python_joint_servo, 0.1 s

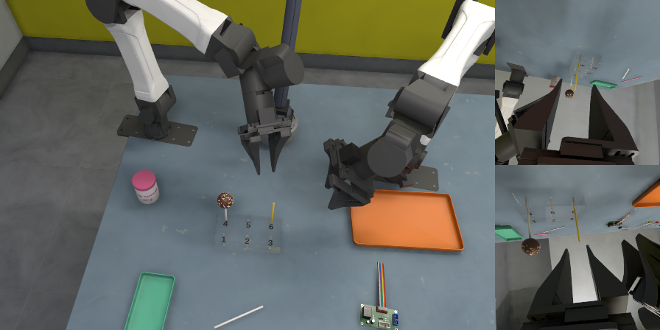R joints 76 -10 120 33 126 37, 216 5 135, 69 33 -64, -44 90 -1, 28. L joints 24 -29 132 48 57 -44, 243 145 122, 15 -67 -73, 98 22 0, 46. Camera 706 67 803, -59 -12 -80, -21 98 1
right.servo_j([1.331, -0.177, 2.097, 0.573, 2.201, 0.653])
right.gripper.move(0.028)
left.servo_j([0.422, -0.513, 2.302, 0.839, 0.995, -0.772])
left.gripper.move(0.046)

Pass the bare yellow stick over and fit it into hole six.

finish()
